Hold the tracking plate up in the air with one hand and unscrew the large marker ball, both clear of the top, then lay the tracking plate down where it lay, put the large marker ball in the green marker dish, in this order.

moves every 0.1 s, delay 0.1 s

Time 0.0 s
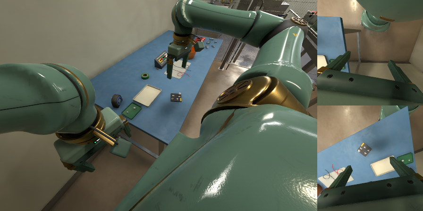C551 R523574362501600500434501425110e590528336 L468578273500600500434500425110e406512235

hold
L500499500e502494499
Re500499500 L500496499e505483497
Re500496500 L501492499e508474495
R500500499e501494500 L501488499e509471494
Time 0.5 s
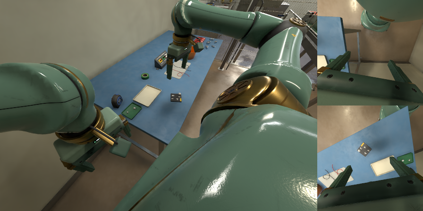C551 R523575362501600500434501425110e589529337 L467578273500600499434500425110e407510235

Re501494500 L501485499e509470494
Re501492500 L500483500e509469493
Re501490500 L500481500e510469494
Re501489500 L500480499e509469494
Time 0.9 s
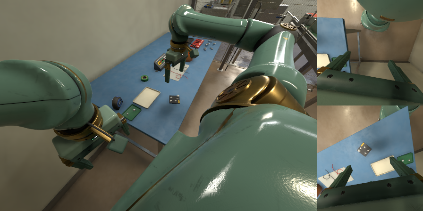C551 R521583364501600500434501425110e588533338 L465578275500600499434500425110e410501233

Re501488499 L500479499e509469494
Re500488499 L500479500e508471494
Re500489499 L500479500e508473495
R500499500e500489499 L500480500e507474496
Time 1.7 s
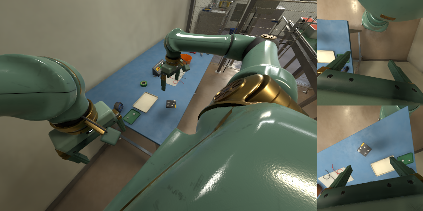C551 R517598367501600500434501425110e584541341 L462579278500600499434500425110e413495233

R500498499 L500495500e504491499
R500498499 Le502495499
hold
hold
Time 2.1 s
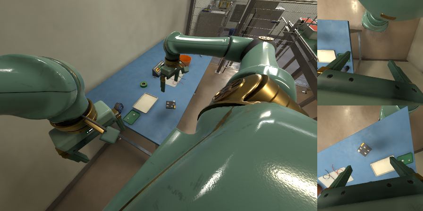C551 R517599367501600500434501425110e584541341 L462579278500600499434500425110e413494233

R501503500503494500500 L499502502500507501500
R502508501506487499500 L499506504499516503500
R504514501510478498500 L499512507498527504500
R505520502514470496500 L499516511497536505500
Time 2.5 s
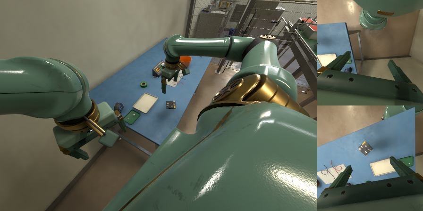C551 R518602368502600506444506417110e585540341 L461581280498600499423497436110e414496235

R506523502516464493500 L498520513495544506500
R506524502517462490500 L497521514494548507500
R506524502518462488500 L497522514493549507500
R505525502517462485484 L498522514492548506460
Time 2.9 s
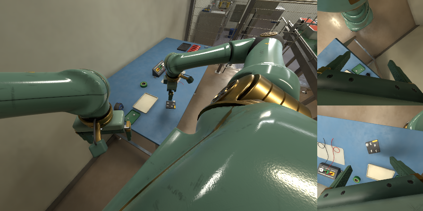C551 R520612369504595530495531405110e586538340 L460589285487599496401487497110e415507243

R505525502517463482500 L498522514490548506460
R505524502517465480500 L498522514488549506460
R505524502517467478500 L498521514487548505460
R504524502517468476500 L498521514486548505466e512536514
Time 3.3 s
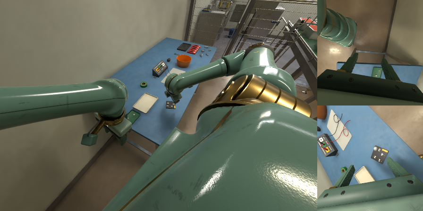C551 R522624370506582557559544432094e585549340 L459600292475596493431487571039e420524252

R504524503517469473500 L497522514484547505500
R503524503516471471500 L497522513483546504500
R503522502515475471500 L498520513483543503500
R502520501514478473500 L498518511484538503500
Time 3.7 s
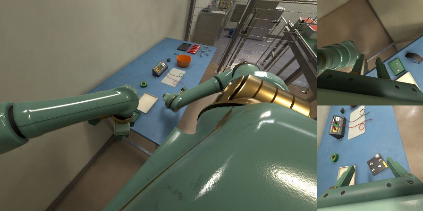C551 R524634371507564577594521474094e583564337 L458609298464593490491507599034e426538257

R501515501511484478500 L498513508488528503500
R500510501508490485500 L499508505492519502500
R500505500504495493500 L499503503496510501500
L500501501499503500500
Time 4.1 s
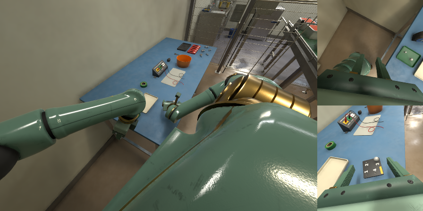C551 R524639371506553585600500492094e580571335 L458613301458590490521521596034e430544258

hold
hold
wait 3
R500506500
R500513500500500499500
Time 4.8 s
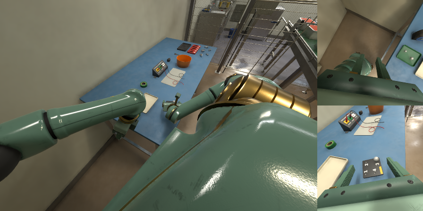C551 R524639371506553585600500492094e580571335 L458613301458590490521520596034e430544258

R499518500
R499520500500500499490
R500516499
R500510499
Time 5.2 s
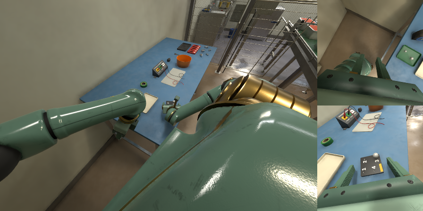C551 R524646371507553585600499492089e578576333 L458613301458590490521520596034e430544258

R500505499
hold
hold
R500499500500500500460
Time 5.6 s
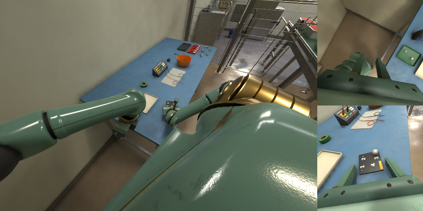C551 R524649371507553585600499492084e578577332 L458613301458590490521520596034e430544258

R500499500500500500460
R500499500500500500460
R501499500500500500490
R501499500500500500490
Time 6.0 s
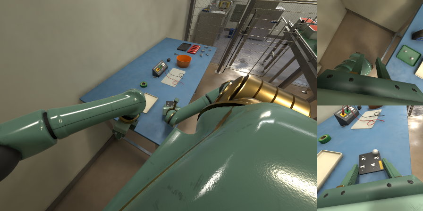C551 R524649371507553585600499492070e578577332 L458613301458590490521520596034e430544258

R500499499500500500490
hold
hold
R500500500
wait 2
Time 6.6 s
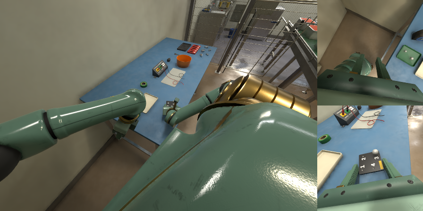C551 R524649371507553584600499492070e578577332 L458613301458590490521520596034e430544258

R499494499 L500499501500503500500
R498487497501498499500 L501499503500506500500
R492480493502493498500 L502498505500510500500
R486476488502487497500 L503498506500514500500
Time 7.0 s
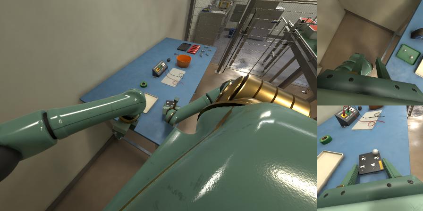C551 R523646371506553585600499493070e578576333 L458613302458590492525520595034e430544258

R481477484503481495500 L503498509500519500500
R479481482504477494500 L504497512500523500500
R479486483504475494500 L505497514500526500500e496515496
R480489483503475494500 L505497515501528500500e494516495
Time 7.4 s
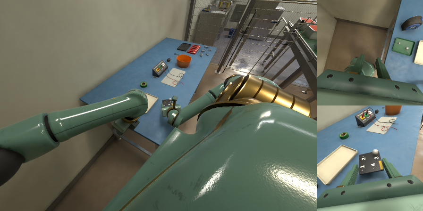C551 R516637365488550586598491518070e581571335 L460612306458591503549520585034e429547258

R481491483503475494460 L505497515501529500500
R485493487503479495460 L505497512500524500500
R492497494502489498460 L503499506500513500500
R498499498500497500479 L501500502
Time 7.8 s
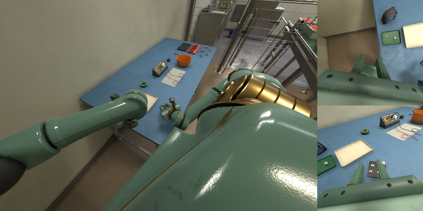C551 R508634358464548580585482549021e582565336 L462611312462591519578520559034e427552256

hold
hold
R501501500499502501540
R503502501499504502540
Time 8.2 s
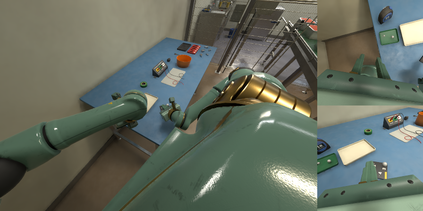C551 R508633358462548579584482552000e583564337 L462611312463591520580520557034e426553256

R505505503498507503540
R507507504497510504540
R509509504496513506540
R510509504495514506516
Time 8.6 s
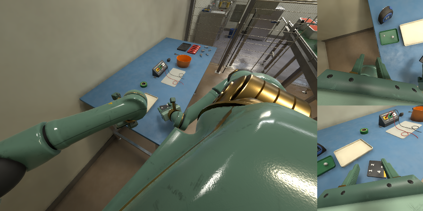C551 R510635359468549581589487544078e582566336 L462611312463591520580520557034e426553256

R509509504495513506500
R508508503496512505500
R506506502497509504500
R504504501498505502500
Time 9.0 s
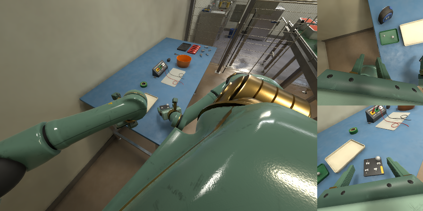C551 R513639361479552583596497526094e581570335 L462611312463591520580520557034e426553256

hold
R501500500500501500500
hold
hold
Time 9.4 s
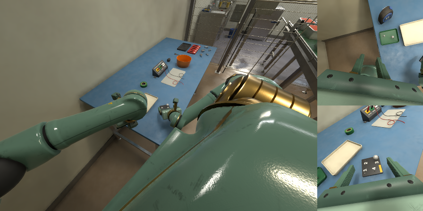C551 R514640361482553583598500522094e581571334 L462611312463591520580520557034e426553256

hold
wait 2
R499504501
R499510501
R499515501500499500500
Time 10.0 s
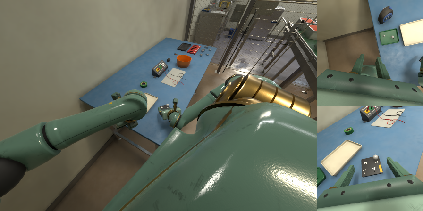C551 R514643361482553583598500522094e581572334 L462611312463591520580520557034e426553256

R499517500500499499490
R499513500501499499500
R500509499
hold
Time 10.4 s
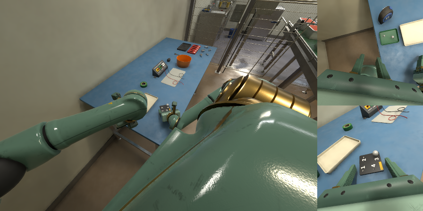C551 R514648362481553583597499523084e579576332 L462611312463591520580520557034e426553256

R500501500
hold
R500499500500500500460
R500499499500500500460
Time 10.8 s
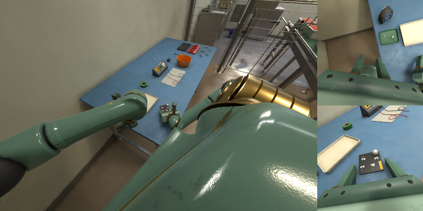C551 R514649362481553583597499523082e579576332 L462611312463591520580520557034e426553256

R500500499500500500460
R500500500500500500490
R500500500500500500490
R500499500500500500490
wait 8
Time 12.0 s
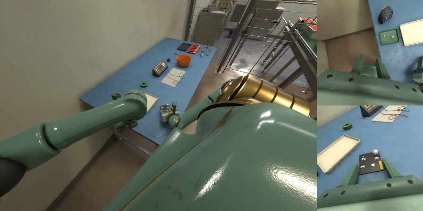C551 R514649362481553583597499523070e579576332 L462611312463591520580520557034e426553256

R500493499500499500500 L500500500500502500500
R498486497500497499500 L501499501500503500500
R494481494502493498500 L502499502500504500500
R490479491503488497500 L502499503500506500500
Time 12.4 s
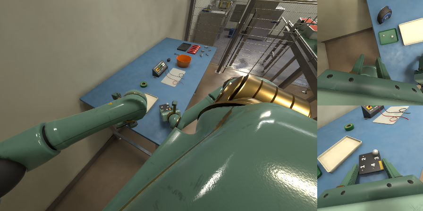C551 R513644360478553582596497528070e580573334 L462611313464591522582520554034e426553255

R488481490504484496500 L502499505500509500500
R487484489504483496500 L503499506500511500500
R487488489504482496500 L504499507500512500500
R487489489504482496500 L504499507501514500500
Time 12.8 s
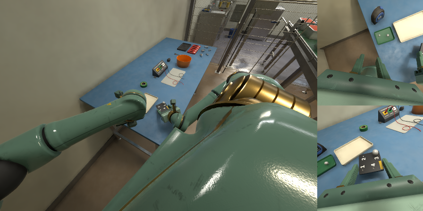C551 R507637356462550578586489550070e582567336 L464611316467591527589520541034e426555255

R488491488503482495500 L505499509501517500500
R488492488503482495500 L506499510500518500500
R488493489504482496500 L506500510500519500500
R489494489504482496500 L506501510500520500500
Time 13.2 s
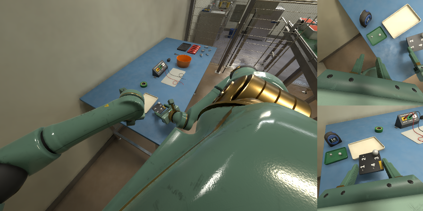C551 R503634352448550569572482567070e583563337 L466610319474591533596520520034e425557254

R489494489504482496500 L506502510501520500500
R489495488504482495500 L506504510501520500500
R489495488503482495500 L505505509500520500500
R489495488503482496500 L505505508500520500500
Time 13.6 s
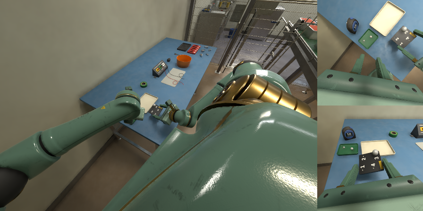C551 R497632347433551554547472584070e585557338 L468612324486590541597520488034e423560252

R489495487504482496500 L505506508501519500500
R489495486504482496500 L504507507501519500500
R488495486503482496500 L503507506500518500500
R488495486503482495500 L503506504500516500500
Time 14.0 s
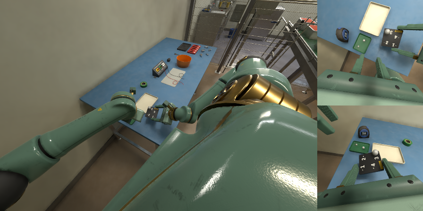C551 R493631342425553540525466591070e585554338 L470615327496590543591521465034e422562251

R487495485504483495500 L503505503500514500500
R487495484504483496500 L502505502500512500500
R485495482503483496500 L502504502500509500500
R484494481503485496500 L501503502501507500500
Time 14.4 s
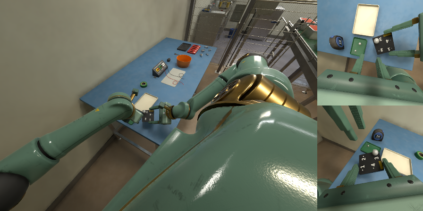C551 R488629335421557524499461592070e585552339 L471617329504590543582521448034e422564250

R485494482502489498500 L501502501501506500500
R488495486501494499500 L500502500500504500500
R493497492
R497498497
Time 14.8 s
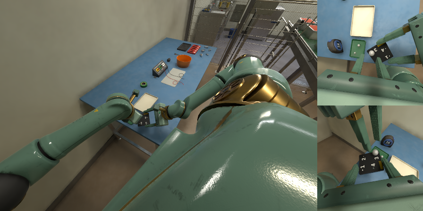C551 R482627329421559514485459590070e583554340 L471618329508590543578521442034e422564249

hold
hold
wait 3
L502504502
L503508504
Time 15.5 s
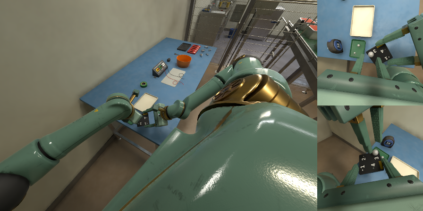C551 R481627329421559514485459590070e582554340 L471618329507590543579521442034e422564249

L504512506
L503513506500501500496
L502511505
L500507503500500500500
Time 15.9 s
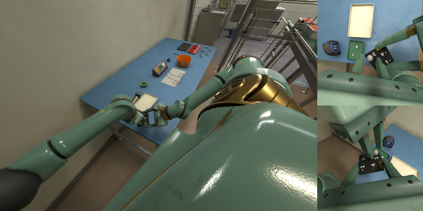C551 R482627329421559514485459590070e582554340 L473624332508590542578521441030e425567250

L500503501
hold
hold
L500500500500500500470
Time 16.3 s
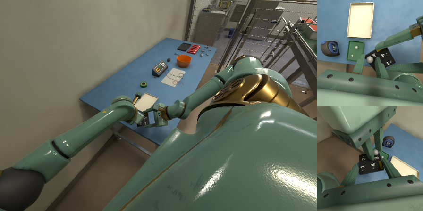C551 R482627329421559514485459590070e582554340 L473625332508590542578521441030e426568250

hold
hold
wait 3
L500500499498478490500
L500500499497456479500
